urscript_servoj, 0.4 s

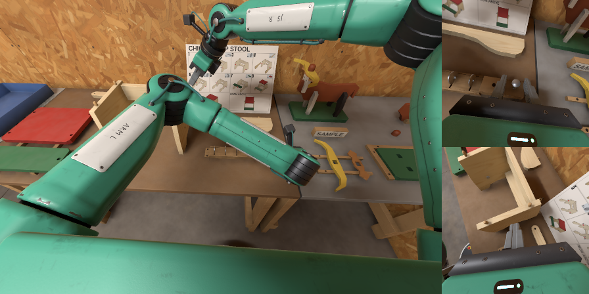R joints 115 9 -111 78 -51 48 160, 653 134 252, 13 55 -83, 97 -23 0, 0. L joints 90 -12 -109 97 -143 94 117, 536 -183 61, 81 1 -58, 1 -100 0, 38. Torso joints 603. Base. Camera 132 4 539, 63 4 -77, 6 -100 0
servoj([2.0116, 0.1576, -1.9291, 1.3583, -0.8894, 0.8370, 2.7946]) # right
rq_move(255) # right
servoj([1.5698, -0.2021, -1.9091, 1.6964, -2.4924, 1.6460, 2.0428]) # left
rq_move(167) # left
set_torso([0.603])
set_base([0.000, 0.000, 0.0000])

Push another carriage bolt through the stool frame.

servoj([1.5703, -0.2059, -1.9062, 1.6945, -2.4894, 1.6484, 2.0411]) # left
rq_move(255) # left
set_base([0.000, 0.000, -0.0004])
